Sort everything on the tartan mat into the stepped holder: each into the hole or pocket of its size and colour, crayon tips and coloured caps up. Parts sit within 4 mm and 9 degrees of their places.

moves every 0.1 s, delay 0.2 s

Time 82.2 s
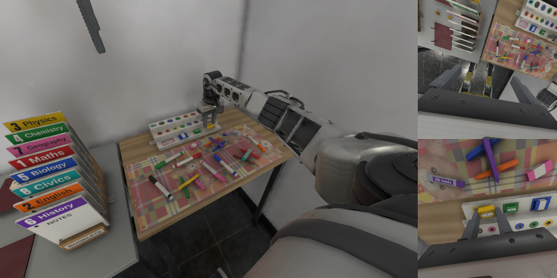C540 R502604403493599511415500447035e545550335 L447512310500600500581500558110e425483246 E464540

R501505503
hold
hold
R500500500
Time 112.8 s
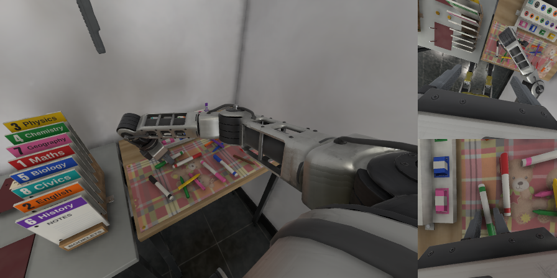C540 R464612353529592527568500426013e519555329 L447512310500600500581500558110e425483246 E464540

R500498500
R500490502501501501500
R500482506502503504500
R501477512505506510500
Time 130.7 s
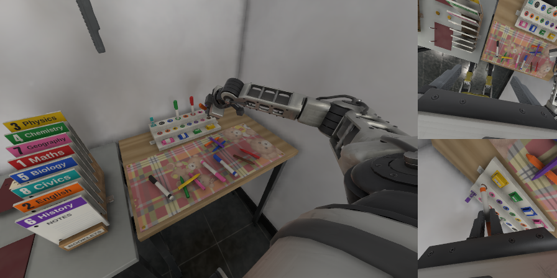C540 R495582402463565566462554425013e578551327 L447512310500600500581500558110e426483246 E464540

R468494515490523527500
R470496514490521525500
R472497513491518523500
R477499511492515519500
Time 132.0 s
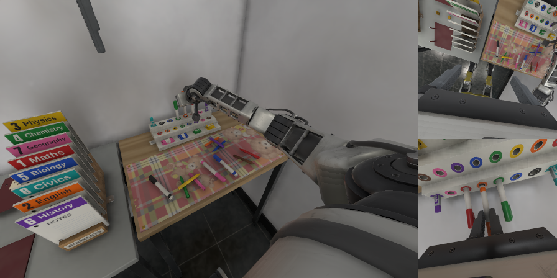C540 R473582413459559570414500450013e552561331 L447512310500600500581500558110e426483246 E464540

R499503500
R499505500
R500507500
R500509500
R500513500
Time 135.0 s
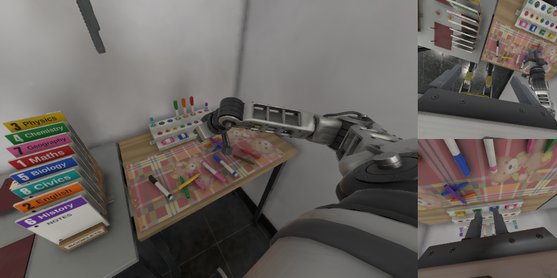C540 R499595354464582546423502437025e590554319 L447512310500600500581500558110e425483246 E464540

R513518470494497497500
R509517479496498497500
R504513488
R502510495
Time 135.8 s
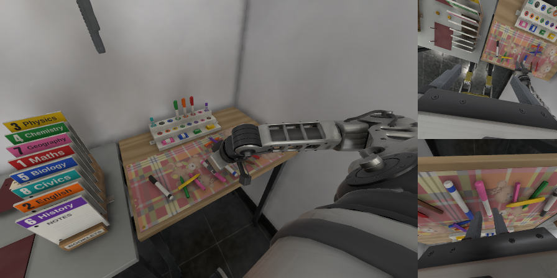C540 R505605339467587537426500433025e595551315 L447512310500600500581500558110e426483246 E464540

R499516500
R499517500
R500513500
R501508500
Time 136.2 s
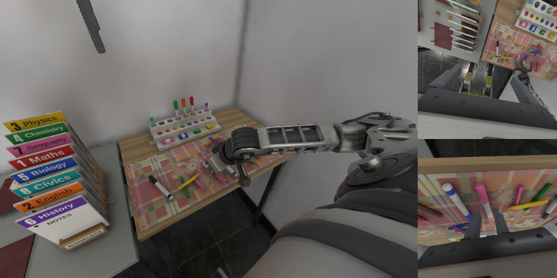C540 R505610339467587537426500433028e595554315 L447512310500600500581500558110e426483246 E464540

hold
hold
hold
R500500500500500500483
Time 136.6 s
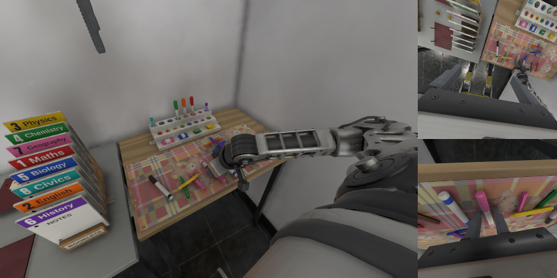C540 R505612339467587537426500433028e595554314 L447512310500600500581500558110e426483246 E464540

hold
hold
hold
R499495502501499500497
R499486505502497499500
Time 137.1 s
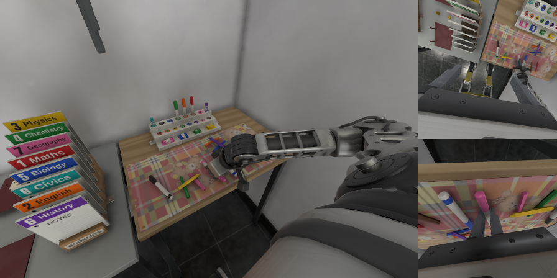C540 R505612339467587537426500433013e595554314 L447512310500600500581500558110e426483246 E464540

R498479511505491497500
R497478518510483494500
R496480524514478491500
R496481528516474489500
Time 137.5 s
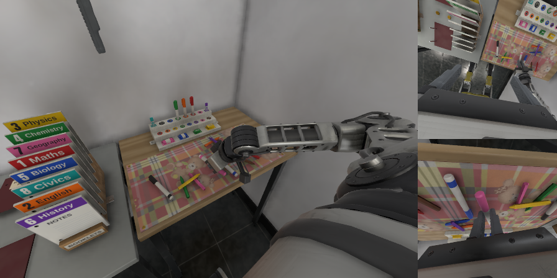C540 R504605344466585539437510423013e595551316 L447512310500600500581500558110e426483246 E464540

R495482530518472488500
R495484531519472487500
R495485532519473486500
R495486533519473485500
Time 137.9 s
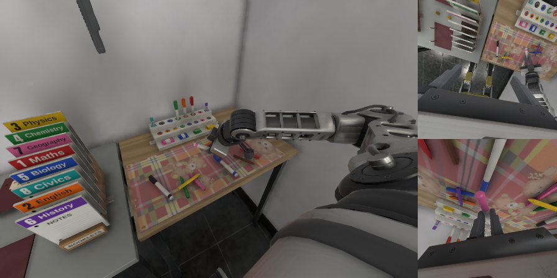C540 R502596359463580548481544412013e593549318 L447512310500600500581500558110e426483246 E464540

R495487533519474484500
R495487533520474484500
R495488533520474483500
R495488533520475483500
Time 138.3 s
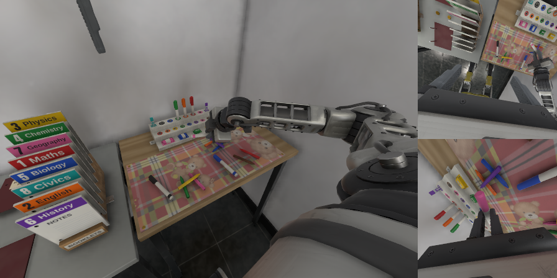C540 R500591372461574554521564427013e590549320 L447512310500600500581500558110e426483246 E464540

R494489533520476482500e490497508
R494490534521477481500
R494490534521477481500
R495491534520478480500
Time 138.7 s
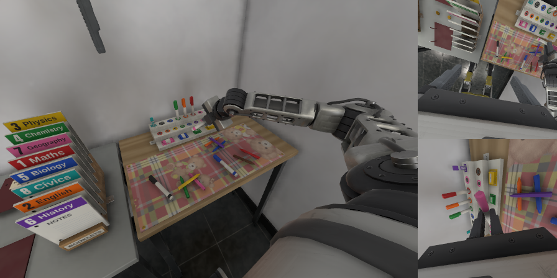C540 R497586386459568561561570463013e586549324 L447512310500600500581500558110e425483246 E464540

R495491534521479480500
R494492534521479479500
R494493534521480478500
R494493534521480478500
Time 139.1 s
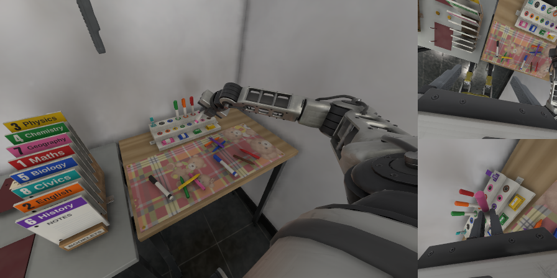C540 R495582402458560568585552507013e580549327 L447512310500600500581500558110e425483246 E464540

R494495532520482479500
R495497528518485481500
R495500524515488484500
R495502521511491488500
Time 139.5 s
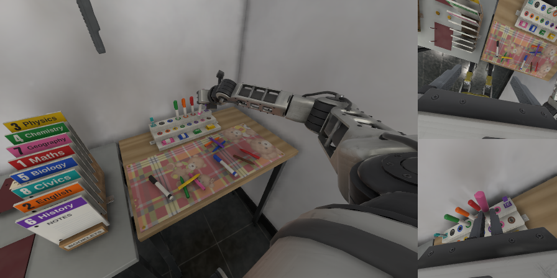C540 R492580416456553573590517541013e573548331 L447512310500600500581500558110e425483246 E464540

R496504516507495492500
R497505510
R498504505
R499502502500500500500
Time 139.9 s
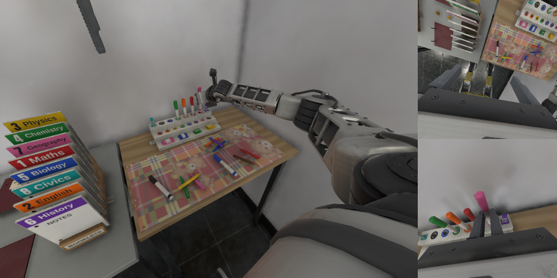C540 R490582423456550575587500550013e567548332 L447512310500600500581500558110e426483246 E464540

hold
hold
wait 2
R501502500
R501504500
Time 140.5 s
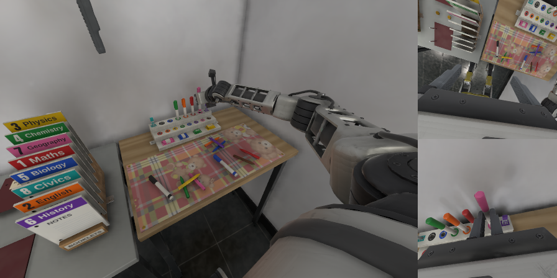C540 R490582423456550575587500550013e566549333 L447512310500600500581500558110e425483246 E464540

R500506500
R499508500
R500509500
R500512500
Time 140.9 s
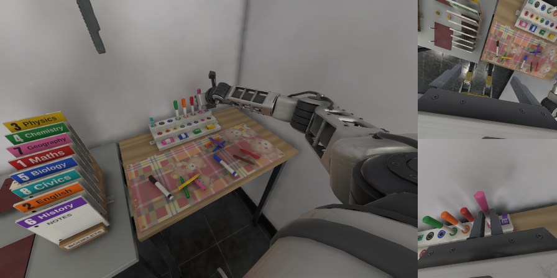C540 R490585423456550575587500550013e566550332 L447512310500600500581500558110e425483246 E464540

R500514500
R500513500
R500508500
R500504500
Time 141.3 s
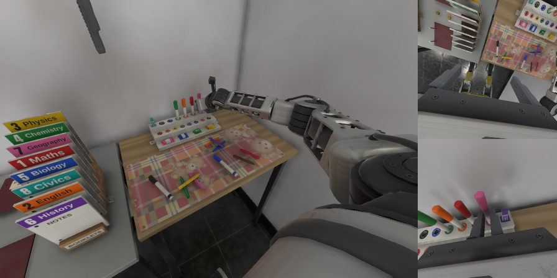C540 R490590423456550575587500550013e565552332 L447512310500600500581500558110e425483246 E464540

R500502500
hold
hold
R500500500500500500515
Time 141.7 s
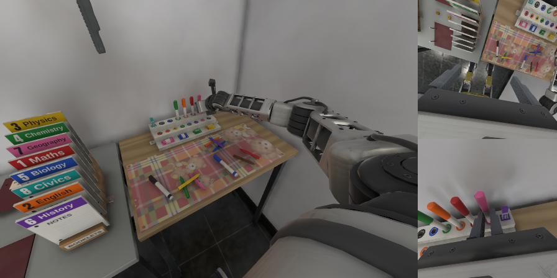C540 R490591423456550575587500550013e565553332 L447512310500600500581500558110e425483246 E464540

hold
hold
hold
R501499498
R504495492499500499500
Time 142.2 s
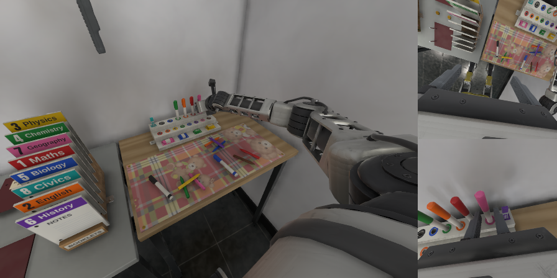C540 R490591423456550575587500550028e565553332 L447512310500600500581500558110e425483246 E464540

R508491484498500498500
R513490473493500494500
R516494463486500490500
R516498456481499486500
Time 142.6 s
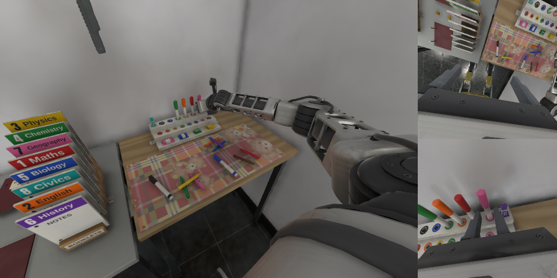C540 R493589418458553574587499550028e572549331 L447512310500600500581500558110e426483246 E464540

R517501452477499483500
R517504450475499482500
R517506450475498482500
R516508451474498482500
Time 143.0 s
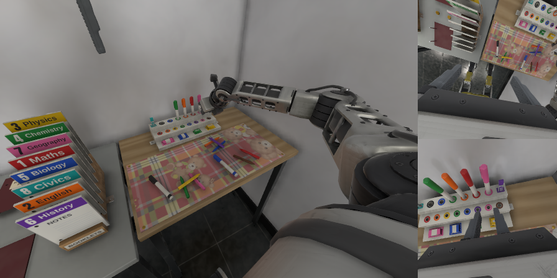C540 R500588399472579554586495551028e576543330 L447512310500600500581500558110e425483246 E464540

R515509451474498482500
R515510452474498483500
R515511452473498483500
R514512453473498483500
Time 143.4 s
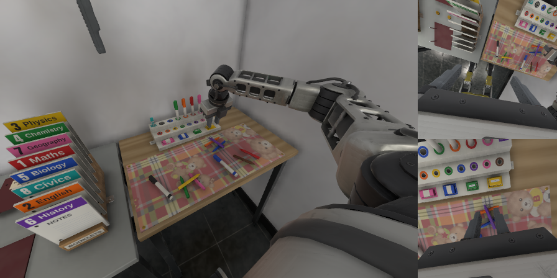C540 R507592378495598520582493556028e573541332 L447512310500600500581500558110e425483246 E464540

R513514454473498484500
R512515459475498486500
R511515466479499488500e486502504
R508515474484499491500e490498503
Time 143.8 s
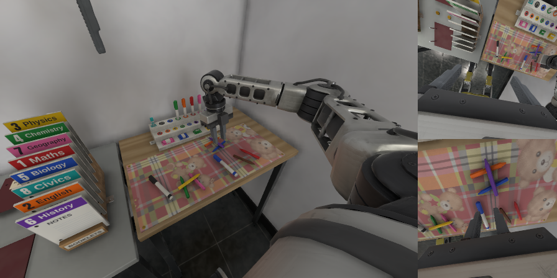C540 R514597358519596481579497561028e566544334 L447512310500600500581500558110e426483246 E464540

R505513482489499494500e493503501
R503511489494500497500
R502509495
R501505498
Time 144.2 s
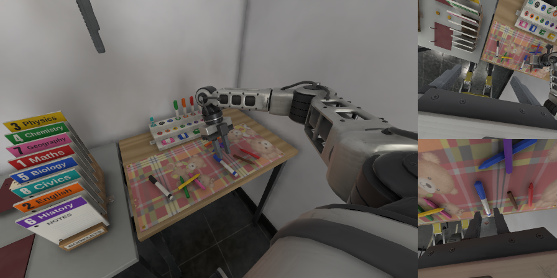C540 R517603347530587462578500562028e563544334 L447512310500600500581500558110e426483246 E464540

hold
hold
hold
R499508500
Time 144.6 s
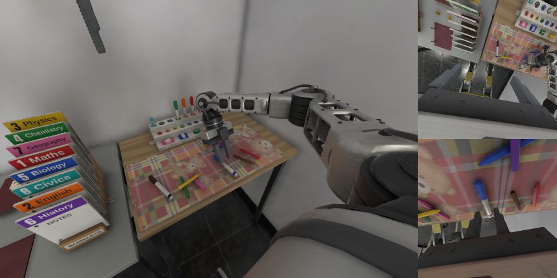C540 R517605346530587461578500562028e563545334 L447512310500600500581500558110e426483246 E464540

R499516500
R500517500
R500514500
R500508500
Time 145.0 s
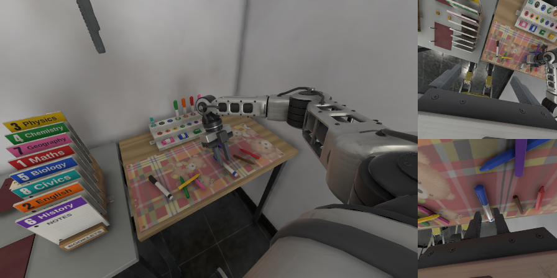C540 R517611346530587461578500562028e562547334 L447512310500600500581500558110e426483246 E464540

hold
hold
R500500500500500500483
hold
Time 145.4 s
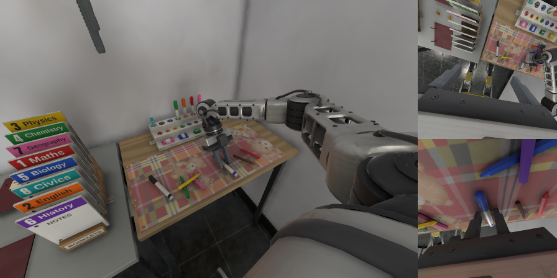C540 R517612346530587461578500562028e562548334 L447512310500600500581500558110e426483246 E464540

hold
hold
R499498500501500500497
R497491502
R494482506503501500500
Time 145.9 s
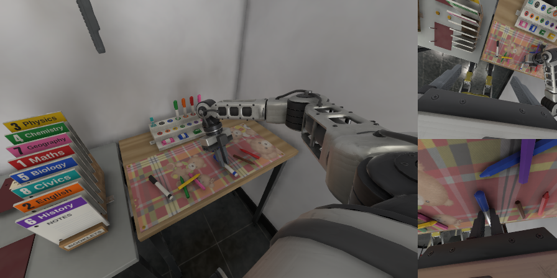C540 R517612346530587461578500562013e562548334 L447512310500600500581500558110e426483246 E464540

R487477512510503499500
R480475518518504499500
R473475523523505500500
R469477527526507502500
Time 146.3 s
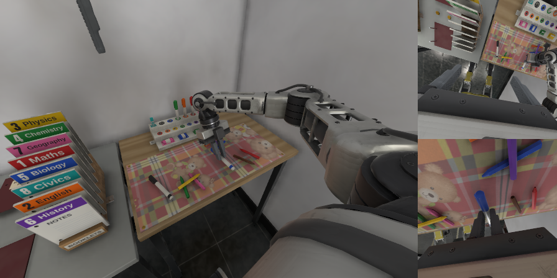C540 R510601353530593478581488557013e560544335 L447512310500600500581500558110e425483246 E464540

R466479529527508503500
R466481530527507504500
R465482530527507505500
R465483530526507506500
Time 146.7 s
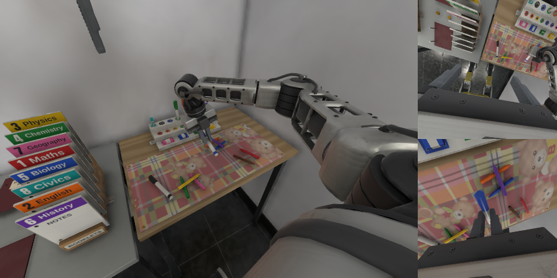C540 R497593364525596509587473542013e552539337 L447512310500600500581500558110e426483246 E464540

R465485531526507508500
R465486532526507510500
R465487532526506511500
R465488532526505511500
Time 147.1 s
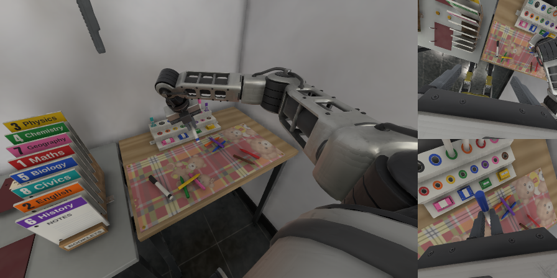C540 R482586377517588544594472520013e543536337 L447512310500600500581500558110e426483246 E464540

R465489532525505512500
R466491532524504514500
R469494530522503514500
R474497526519502512500
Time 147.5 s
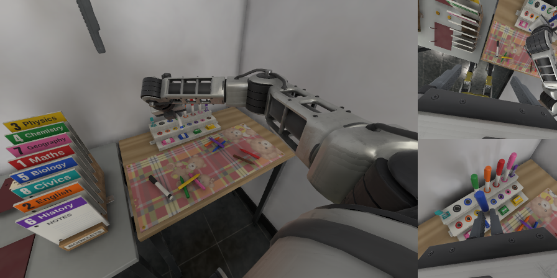C540 R464581393506565575599488503013e533538336 L447512310500600500581500558110e426483246 E464540

R480501522514501509500e485504495
R486504518510500506500e486500496
R493506512e491498497
R497506507e495498498
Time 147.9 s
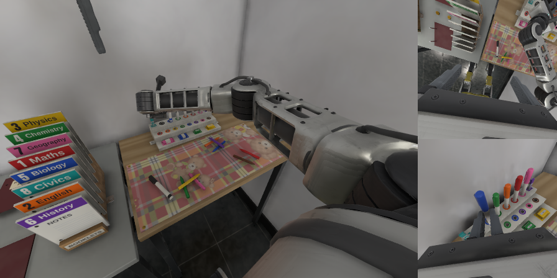C540 R456581402500550586600500500013e525540334 L447512310500600500581500558110e425483246 E464540

R500503504500500500500e499499499
hold
R501501500500500500500
hold
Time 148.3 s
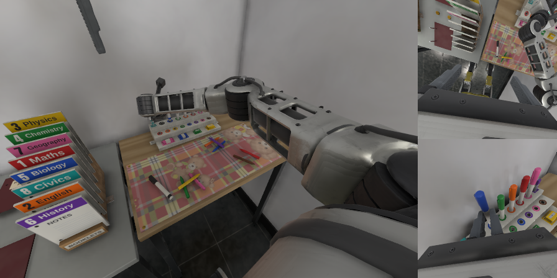C540 R456582403500550587600500500013e523539334 L447512310500600500581500558110e425483246 E464540

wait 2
R499501500
R499502500e497497500
R499504500e498495499
R500505500e499497499
R501508500e499499499
